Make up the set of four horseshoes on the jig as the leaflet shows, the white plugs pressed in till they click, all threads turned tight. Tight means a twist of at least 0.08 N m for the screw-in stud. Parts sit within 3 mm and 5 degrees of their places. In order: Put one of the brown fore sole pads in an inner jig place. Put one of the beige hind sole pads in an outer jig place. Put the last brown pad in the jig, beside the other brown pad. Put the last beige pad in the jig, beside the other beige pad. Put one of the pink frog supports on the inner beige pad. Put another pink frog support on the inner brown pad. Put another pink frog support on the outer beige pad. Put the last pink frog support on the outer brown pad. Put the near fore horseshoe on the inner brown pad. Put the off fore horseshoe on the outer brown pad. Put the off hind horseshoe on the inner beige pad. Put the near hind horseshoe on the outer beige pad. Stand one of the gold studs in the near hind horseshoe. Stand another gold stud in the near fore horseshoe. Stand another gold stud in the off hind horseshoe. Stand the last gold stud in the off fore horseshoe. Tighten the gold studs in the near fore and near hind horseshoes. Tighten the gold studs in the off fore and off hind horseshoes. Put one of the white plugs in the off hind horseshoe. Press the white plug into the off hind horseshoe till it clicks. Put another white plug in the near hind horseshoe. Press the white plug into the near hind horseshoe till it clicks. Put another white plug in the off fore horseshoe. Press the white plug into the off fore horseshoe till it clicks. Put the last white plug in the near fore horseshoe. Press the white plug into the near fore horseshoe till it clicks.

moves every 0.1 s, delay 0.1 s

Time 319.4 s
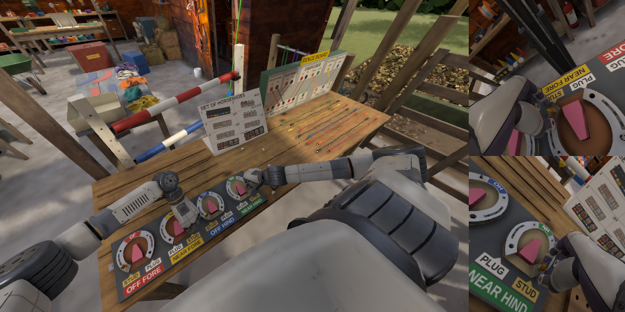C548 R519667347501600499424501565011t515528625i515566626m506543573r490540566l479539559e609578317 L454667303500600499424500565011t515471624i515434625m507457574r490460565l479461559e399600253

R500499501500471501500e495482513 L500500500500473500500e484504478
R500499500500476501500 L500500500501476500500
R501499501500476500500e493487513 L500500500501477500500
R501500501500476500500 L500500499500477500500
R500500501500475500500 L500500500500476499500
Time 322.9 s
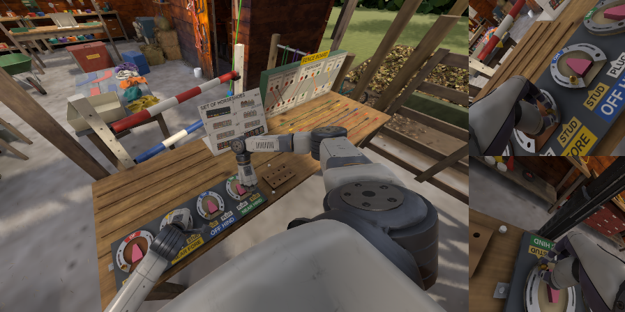C548 R519667347501600500520500402001t514535624i517559626m507544566r490540559l479540554e576586338 L455667303499600500512500401003t515466624i516441625m507456566r491459558l479459553e413630209

R500500501500561501500 L499500500499559499500
R500500501500558501500 L499500500499557499500
R500499501501557501500m500501499r499501499l500501499 L499500500500555499500t502488496m500499498r500498499
R500499501501557500500 L499500500500555499500
R500499500501555501500e530475484 L499500501500554499500
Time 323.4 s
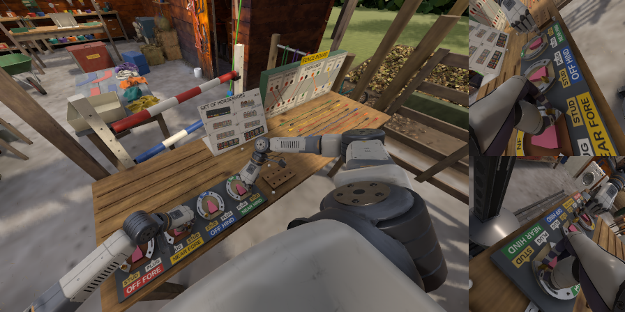C548 R519667347501600500428500430002t515534624i516559626m507544563r490541557l478541552e594581330 L454667303499600499425499433003t514466624i516441625m507455564r490458556l478458551e390611221

R500499500500546501500r500502499 L499500501500546499500
R500500500500535501500 L500500501500535499500
R500500500500528500500 L500500501499528500500
R500500500501526500500 L500500501499525500500
R500500500500525500500 L500500501500525500500
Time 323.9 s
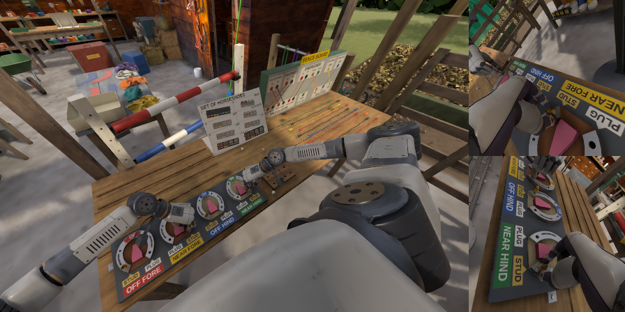C548 R520667347501600500400501495002t515534625i516558626m507545563r490543556l478542551e604572324 L454667303500600500400500497003t515466624i516441625m507455562r490457556l478458551e391604236

R500499500500525501500 L500500501500524500500
R499500499500524501500e507504491 L500500500500523500500
R499500499500524500500 L500500500500523500500
R500500500500524500500e507512488 L500500500500523500500
R500499501500526500500 L500500500500524501500
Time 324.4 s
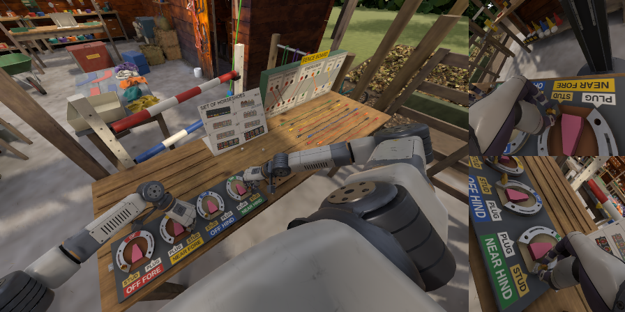C548 R519667347500600499408501538002t515534624i516558626m507545563r490543556l478542551e608573320 L454667303500600500408500540004t515466624i516441625m507455562r490457556l478458551e396602247

R500500501500532500500 L501500500500530501500
R500500501500539500500e501525487 L501500500500537501500
R500499501501545500500 L501500500499543500500
R500499501501553500500 L501500500500550500500
R500499502501558500500t502509497i502490497 L501500500500556500500t501492498i501507498
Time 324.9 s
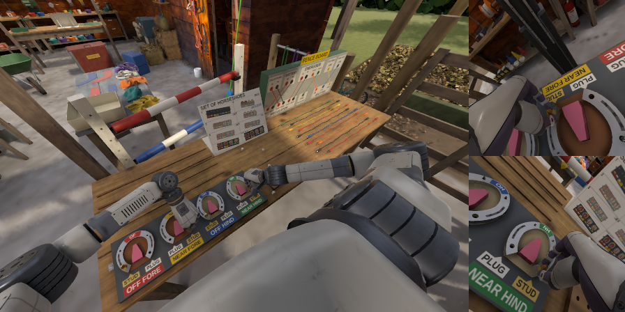C548 R520667347500600499439501579002t515534624i516558626m507545563r490543556l478542551e609582315 L454667303500600500439500579004t515467624i516442625m507455562r490457556l478458551e404599258

R500499501500562500500t500502500i500498500 L500500500500559501500t500499500i500501500e527484530
R500499499500553500500t500498500i500502500 L501500500500551501500t500502500i500498500
R499500499500532499500t500497500i499504500 L500500500500531501500t499504500i500496500
R499500499500513499500t500494499i499507499m500500502r500499501l500499501
Rt501495499i499507499m500500504r500500503 L500500500500502500500
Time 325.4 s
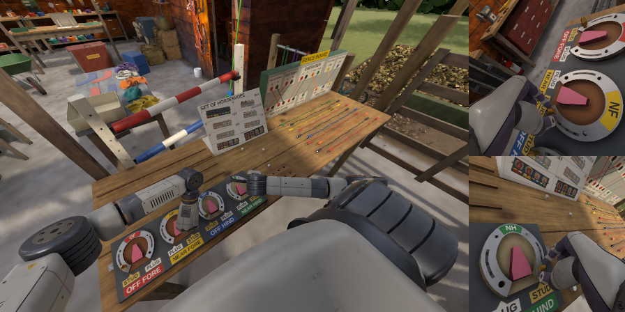C548 R520667347499600500520500598006t514531625i516561626m507545563r490543556l478542551e597607307 L454667303500600500516500599008t516469624i516439625m507455562r490457556l478458551e414594269

Rt501498500i500504500m500499504r500499505l501498505 Li499497500m500501503r500502502l500501502
Ri500501500m500499507r500497505l501499504 Lm500500504r500501504l500501503
R500501500500498500500i500499500r500498506l501498504 L500500500500499500500m500501508r500502507l501503504
R500500500500481500500m499501504r500500503l500500504 L500500500500482500500m500501504r500501506l501501505
R500500500500459500500m499500502r500501503l500500504e529455514 L500500500500461500500m500500503r500500504
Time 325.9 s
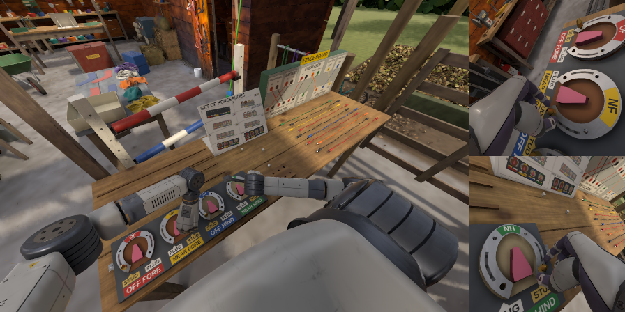C548 R519667347499600500520500598012t515528625i515566626m507544571r490540563l479539556e598606308 L454667303500600500517500599011t515471624i515435626m507456568r490459561l479461554e413594268

R500500500500443499500i500499500m500500502r500500502l500500502 L500500500500445500500m499501504r500500502l500500503
R500500500500439500500m500500502l500500501 L500500500500442500500m499500505r500500502e473512472
R500499499500443500500m500500502r500499501 L499500500500446500500m500501504l500500502
R500499499499450501500 L499500500500452499500m500500502r500500502
R500500499499456501500 L500500499500458499500r500501501
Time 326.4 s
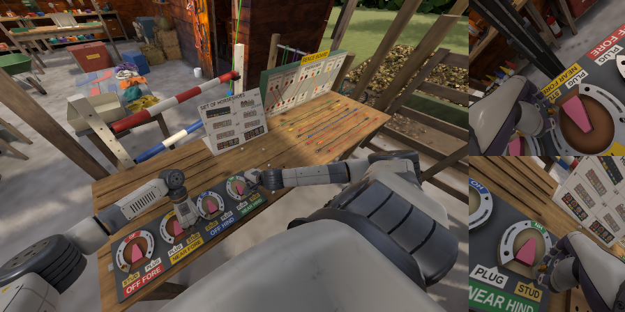C548 R520667347501600500437501577011t515528625i515566626m506544574r490540566l478539559e609580315 L454667303499600500436499577011t515471624i515435626m506457573r490459565l478461559e402600256

R500499501500463501500 L500500500500465499500
R500499501500470501500 L500500500500472500500
R500499501500475501500e494485513 L500500500500476500500e487503481
R500500501500476500500 L500500500500478500500
R501500501500477500500 L500500500501478500500
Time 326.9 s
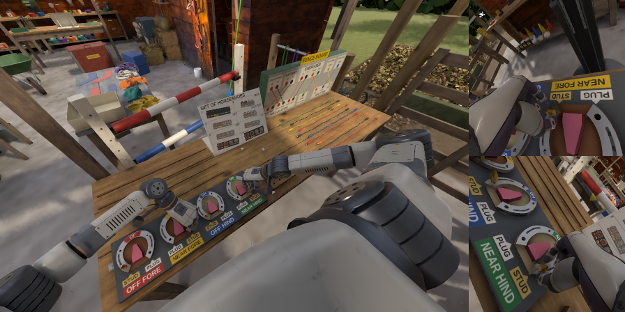C548 R519667347500600500407500537011t515528625i515566626m506544574r490540566l478539559e608573320 L454667303499600499407500537011t515471624i515435626m506457574r490460566l478461559e396603246

R500500500500476500500e493496509 L500500500501477500500
R500500499500474500500 L500500500500475500500
R499499500500473500500 L500500500500475500500
R500500499499473500500 L500500500500474500500
R499500499499470500500 L500500500501472500500
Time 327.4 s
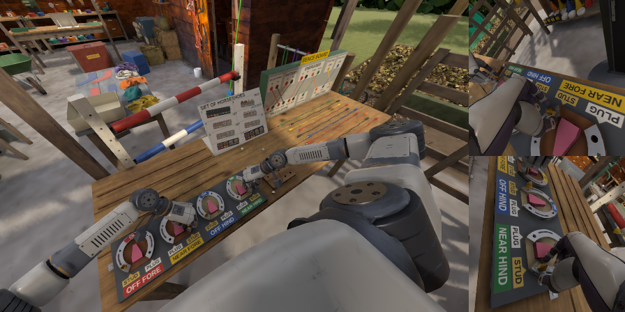C548 R520667348501600500400501492011t515528625i515566626m506544574r490540566l478539559e604572325 L454667303499600499400499494011t515471624i515435626m506457574r490460566l478461559e391605235

R499500499500460500500 L500501499500462500500
R499500500500450500500 L500500499500453500500e497513463
R500500500500445500500 L500500500500447499500
R500500500500444500500 L500500500501446499500
R500500500500442500500e461515521 L500500500501444500500
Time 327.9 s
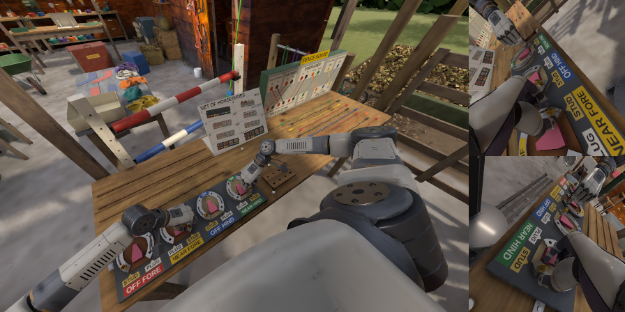C548 R519667347500600500425500434011t515528625i515566626m506544574r490540566l478539559e595579329 L454667303500600499422499438011t515471624i515435626m506457574r490460566l478461559e390610222

R500500501500440499500 L501500500500442500500e543542469
R500501501500439499500 L501500501500441500500
R501501500500438499500 L500500501500440501500
R501501500501439499500 L499500500500440501500
R501500501501438499500t500504500i500496500e469501512 L500500500499439501500t500497500i501504500e571530506
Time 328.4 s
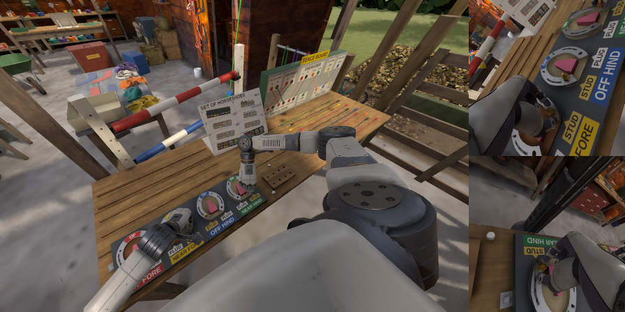C548 R520667347499600500514500401011t515528625i515566626m506544574r490540566l478539559e577585338 L454667303501600500505500400011t515471624i515435626m506457574r490460566l478461559e410628209

R500501501501438499500t500505500i500495500 L500501499499439501500t500496500i501506500
R500501501501440499500t500505500i501494500 L501501500499442501500t500496500
R500501500501457499500t500505500i501494500 L502501499499458501500t500501500i500506500e548507518
R500500500501479499500t500505500i500499500 Li500506500
Rt500501499i500498499 L501501499499495501500t501496499i501505498
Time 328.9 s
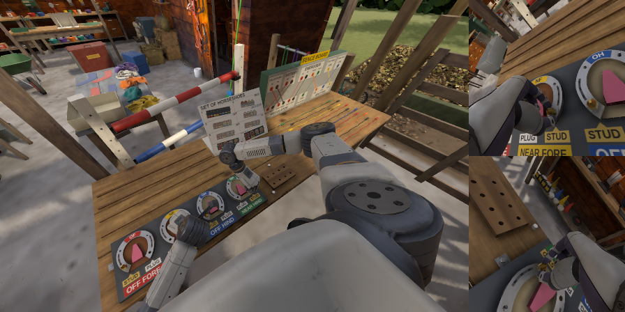C548 R520667347500600500589500454004t515533625i516561626m506544574r490540566l478539559e567585342 L454667303501600501583500444006t515469624i516439626m506457574r490460566l478461559e441638214

Rt500506498i501493498 L500501500499499500500t501491498i502509496m500500498r500499498l500500498
Rt500510497i502486496m500500497r500500497l501500498 Lt501486496i502514494m500500497r500500497l501500497
Rt501514495i503483494 Lt500491498i501510497
Rm500500497r500500497l501501497 Lt500496499i501505498m500500497r500500497l501499498
R499500500500502500500t501515495m500500497r500500497 L501500500500502500500i501506498m500500497r500500497l500500498
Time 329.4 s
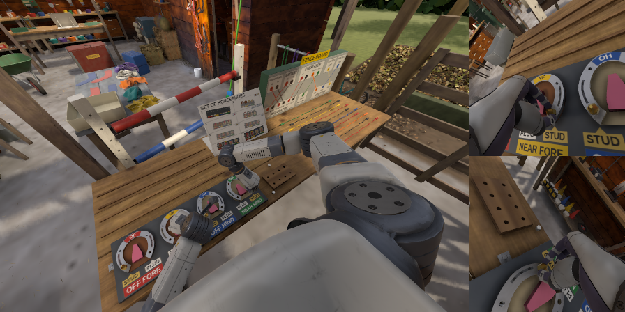C548 R520667347500600500591500459002t515534624i516559626m506544572r490540564l479539558e566585342 L454667303500600500586500449003t515467624i516441625m506457572r490460563l479461557e442638216

R500500501500518501500m500500497r500500497l501500498 L501500500500518500500m500500497l500500498
R500500501500540501500m500500497r500500497l500500498 L500500500500539500500m500500497r500500497l500500498
R500500501500556500500e516501495 L500500500500555500500e437487481
R500500500500561500500t504514496m500500497r500501497l500500498 L500500499500559500500t501495499i501507498m500500497r500499498l500499498
R500500500500562500500 L500500499500560499500t501494498i501508497
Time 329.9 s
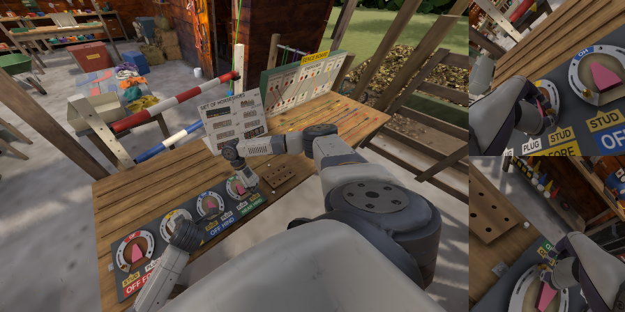C548 R519667347500600500557500418001t514535624i517559626m506544568r490540560l479540554e571586340 L454667303500600500549500413004t515467624i516441625m506456567r490460559l479460554e422634210

R500500500500561501500m500500497r500501498l500501498 L501500499500559499500t501492498i502510497m500500497r499499498e432466501
R501500501500561501500 L501500499500559499500t501491497i502511496m500499498l500499499
R501500501500560501500m500500497r499501498l500501498e540487484 L500500499500559499500t501490497i502512496m500499498r500499498l500499499
R501500501500559501500 L500500500500558499500t502488496i502514495l500499499
R501500500500558501500 L500500500500556499500r500499499
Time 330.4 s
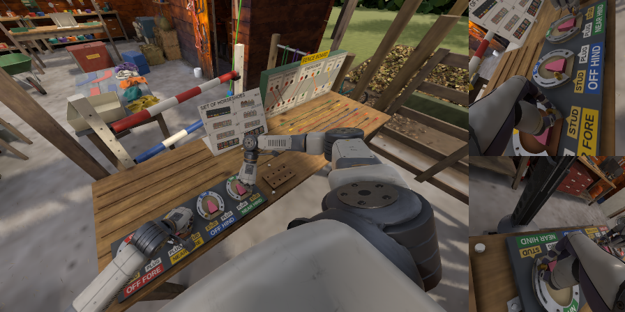C548 R519667347501600500460500408001t515535624i517559626m506544564r490542557l478541552e589582333 L455667303499600500454499411003t514466623i516441625m507455564r490459557l478458552e394615216

R501500500500557501500 L499499500499554499500r499499499e480468537
R501500500500556501500 L499499500499554499500
R500500500500551501500 L500499500500550499500
R500500500501541500500 L501499501500540499500
R500500499501531500500 L501499501500531499500t502490497i502511496r500499500
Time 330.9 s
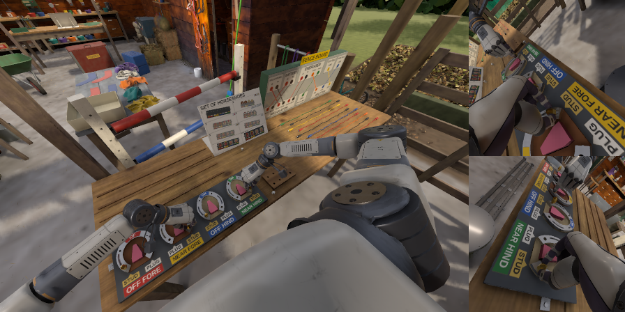C548 R519667348501600499405500468001t515535624i517559626m506544563r490542556l478541551e601575326 L454667303499600500404499471003t515467624i516442625m507455563r489458556l478458551e389605230

R500500500500527500500 L500499501500527500500t501494499i501506499m500500499
R500500500500526501500 L500499500500526500500t501496499i501505499m500499500
R500500499500526500500t504515495m500501500r500501500l500501500 L500499500500525500500m500500501r500500501l501501501
R500500499500524500500 L500500500500523500500
R499500499500524500500e506505492 L500500500500523500500t500494499i501507498m500501502r500501501
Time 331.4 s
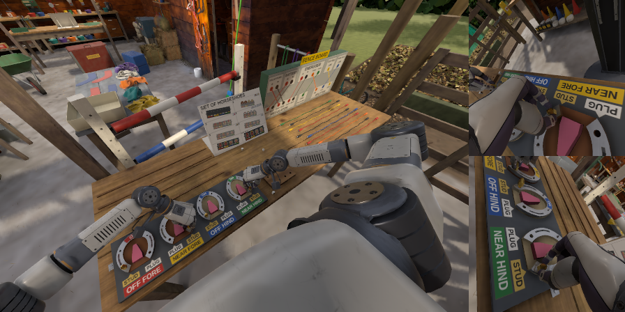C548 R520667347501600500402501519002t515535624i517559625m506545563r490542556l478542551e606571323 L454667303500600500402500522005t516468624i516441626m507455563r490457557l478459552e394603243

R499499500500524501500 L500500500500523500500
R499499500500524501500e507514487 L500500500500523500500
R500500501500528500500 L500500500500527501500
R500500501500535500500 L500500500500533501500
R500499501501541500500 L500500500500538501500e520488531
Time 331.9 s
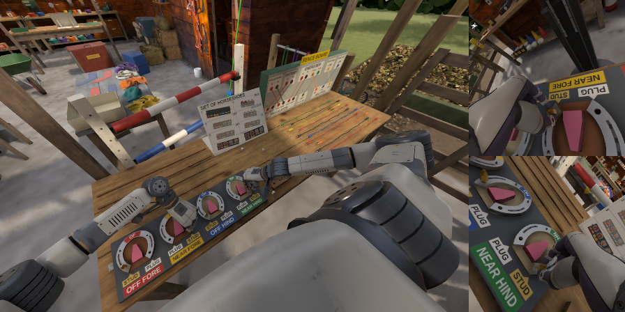C548 R519667347500600499415501553002t516535624i517559625m506545563r490543556l478542551e608575318 L454667303500600500416500555004t516467624i516441626m507456565r490458557l479459552e398601250

R500499501501548500500 L500500500500545500500t499493498
R500499501501555500500t503514496i501487496 L500500500500552500500t499494498i500506498
R499499501501560500500t501506498i500494498 L501500501499557500500t499498499i500503499
R499499501501560500500t500499500i500501500 L501500501500558501500t500501500i500499500e526485527
R499500500500546500500t500498500i500503500 L501500500500544501500t500503500i500497500
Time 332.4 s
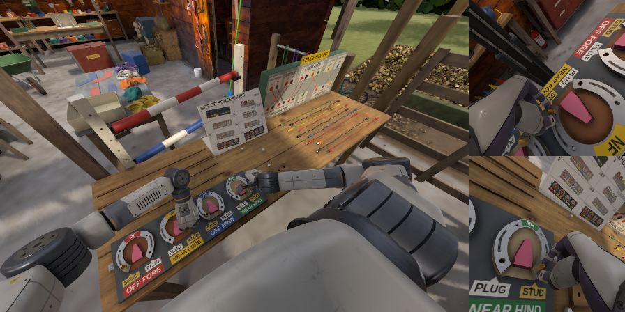C548 R519667347500600500491500600003t516533625i516559626m506545563r490543556l478542551e601601310 L454667303500600500489500599005t516468624i516441626m507456565r490458557l479459552e412595267

Rt501497500i500505500 L500500500500523501500t500505500i500496500
R499500500500506499500t501496500i500506500m500500502r500498502l500499501 Li500497500
R499500500t500496499i499504500m500500504r500498506l501498505 Lt500502500i500496500m500500501r500500501l500500501
Rm500499505r500500505l500499503 Lm500500502r500500502
R500501500500493500500t499499500m500499507r500500503l501499505 L500500500500493500500t499499500r500503504l501503503
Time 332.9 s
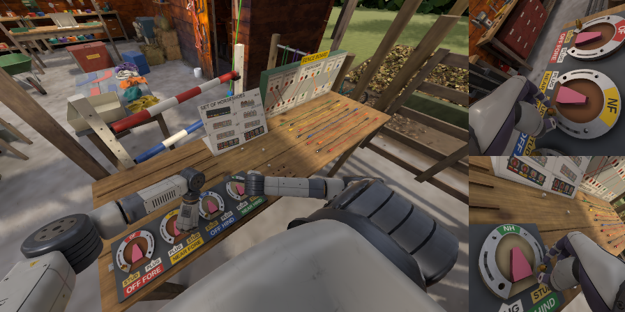C548 R519667347500600500521500598011t516529625i516565626m506545564r490541558l478541553e596607308 L454667303499600500519500598012t516472624i516436626m507456565r490458558l479459552e414593270

R500500501500473500500m500500505r500500502l501499504 L500500500500473499500i499500500m500503505r500501506l501503504
R500500500500453500500t500501500m500501504r500500502 L500500500500454499500m500502505
R500500499499442500500t500501500m500500502r500500502l500499502 L499500500500443500500e475513475
R500500498499440500500m500500502r500500502 L499500500500443500500m500500502r500500502l500500502
R500499499500446500500r500500502l500500501 L499500500500448500500m500499502r500500502
